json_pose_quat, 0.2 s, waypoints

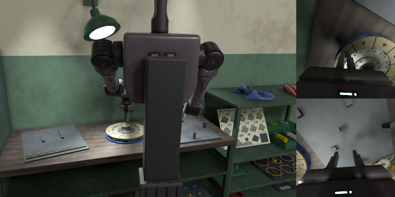R 537 -236 127, 0 0 -100, -14 -99 0, 45. L 635 123 60, 0 0 -100, -85 -53 0, 8. Base. Camera -927 139 689, 95 -10 -29, -9 -100 3
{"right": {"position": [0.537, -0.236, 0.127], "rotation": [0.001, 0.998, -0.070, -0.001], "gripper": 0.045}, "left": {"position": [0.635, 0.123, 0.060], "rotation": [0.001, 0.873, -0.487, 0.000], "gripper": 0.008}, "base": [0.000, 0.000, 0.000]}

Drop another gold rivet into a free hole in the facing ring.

{"right": {"position": [0.537, -0.236, 0.126]}, "left": {"position": [0.635, 0.123, 0.051], "rotation": [-0.002, 0.871, -0.491, 0.002], "gripper": 0.000}}
